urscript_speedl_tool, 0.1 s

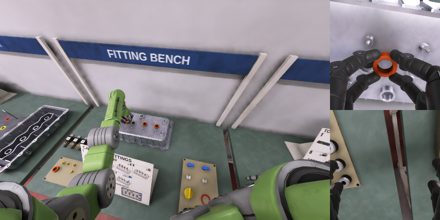R 485 645 68, 0 100 0, -93 0 36, 126, tips 18 -74 147, 18 74 147, -18 74 147, -18 -74 147. L -297 700 510, -1 100 -1, -100 -1 9, 11, tips 18 13 145, 18 -14 146, -18 -14 146, -18 14 146. Base. Head -4 48. Camera 813, 0 75 67, 100 0 0

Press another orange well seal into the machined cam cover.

speedl(in_tool([0.000, 0.000, 0.000, 0.00, 0.00, 0.00]), a=5) # right
rq_move(0) # right
set_thumb([0.000, 0.000, 0.000]) # right
set_index([0.000, 0.000, 0.000]) # right
set_middle([0.000, 0.000, 0.000]) # right
set_ring([0.000, 0.000, 0.000]) # right
speedl(in_tool([-0.069, -0.097, 0.009, 0.01, -0.01, 0.33]), a=5) # left
rq_move(255) # left
set_thumb([0.000, 0.000, 0.000]) # left
set_index([0.000, 0.000, 0.000]) # left
set_middle([0.000, 0.000, 0.000]) # left
set_ring([0.000, 0.000, 0.000]) # left
set_base([0.000, 0.000, 0.00])
set_head([0.00, 0.00])
